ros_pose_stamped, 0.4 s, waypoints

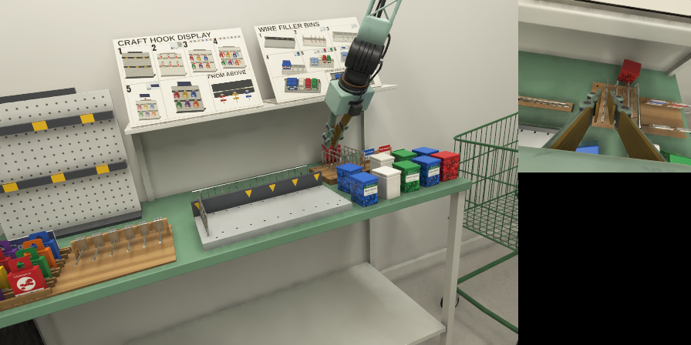R 804 414 142, 57 2 -82, 1 -100 -1, 16. Base. Camera -180 981 425, 91 -26 -32, -31 -94 -12
pose: {position: {x: 0.8040, y: 0.4142, z: 0.1421}, orientation: {x: -0.954, y: -0.005, z: -0.300, w: 0.007}}
gripper: {position: 0.0160}
base: {forward: 0.0000, left: 0.0000, turn_left: 0.000}

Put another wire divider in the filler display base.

pose: {position: {x: 0.8066, y: 0.4099, z: 0.1263}, orientation: {x: -0.953, y: -0.003, z: -0.301, w: 0.001}}
base: {forward: 0.0002, left: -0.0001, turn_left: 0.000}
